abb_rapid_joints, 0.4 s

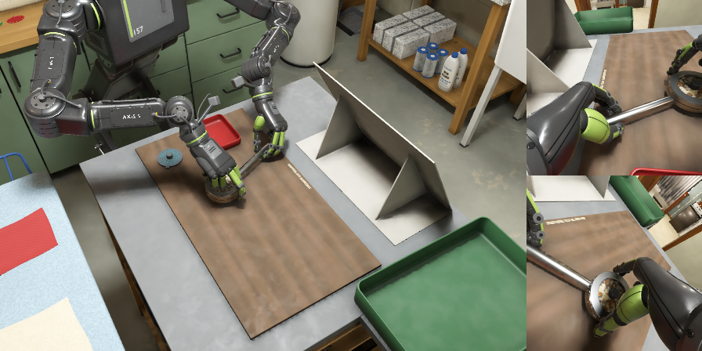R joints 78 44 -86 97 51 -63 54, 573 -174 47, 0 0 -100, 99 12 0, 96, tips 15 -12 123, 24 104 125, 6 106 126, -10 40 66, -21 39 60. L joints 61 28 -75 98 33 -59 90, 551 -8 30, 6 -50 -87, -99 -11 0, 16, tips 15 -32 124, 23 -62 125, 7 -64 125, -10 -43 56, -22 -42 51. Torso joints 395. Base. Camera 1243 -719 1001, -47 49 -73, 72 69 0
T_ROB_R: MoveAbsJ [77.9,43.6,-85.8,97.0,51.5,-62.6,54.2], vmax, fine, tool0;
T_ROB_R: g_MoveTo 96.0;
T_ROB_R: Set_thumb [15.4,-12.1,123.1];
T_ROB_R: Set_index [24.0,103.8,125.0];
T_ROB_R: Set_middle [6.3,106.3,125.7];
T_ROB_R: Set_ring [-10.0,40.0,66.1];
T_ROB_R: Set_little [-21.3,38.9,59.7];
T_ROB_L: MoveAbsJ [61.4,27.9,-74.9,98.2,33.4,-59.0,90.4], vmax, fine, tool0;
T_ROB_L: g_MoveTo 16.2;
T_ROB_L: Set_thumb [15.2,-32.1,123.8];
T_ROB_L: Set_index [23.4,-62.3,125.1];
T_ROB_L: Set_middle [6.6,-64.2,125.2];
T_ROB_L: Set_ring [-10.1,-43.1,55.8];
T_ROB_L: Set_little [-21.9,-41.8,50.8];
Set_torso [395.2];
Set_base [0.0,0.0,0.0];

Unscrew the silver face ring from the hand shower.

T_ROB_R: MoveAbsJ [76.8,29.6,-83.8,90.0,41.8,-96.4,98.7], vmax, fine, tool0;
T_ROB_R: Set_thumb [15.5,-12.8,122.8];
T_ROB_R: Set_index [24.1,105.2,125.1];
T_ROB_R: Set_middle [6.3,107.0,125.5];
T_ROB_R: Set_ring [-10.1,40.0,65.7];
T_ROB_R: Set_little [-21.0,38.8,59.9];
T_ROB_L: MoveAbsJ [61.4,27.9,-75.0,98.1,33.5,-59.0,90.4], vmax, fine, tool0;
T_ROB_L: g_MoveTo 0.9;
T_ROB_L: Set_thumb [16.2,-57.7,113.8];
T_ROB_L: Set_index [21.7,-49.8,121.0];
T_ROB_L: Set_middle [5.9,-50.2,119.1];
T_ROB_L: Set_ring [-10.2,-43.4,55.6];
T_ROB_L: Set_little [-21.5,-41.8,50.8];
Set_base [-0.2,0.0,0.0];
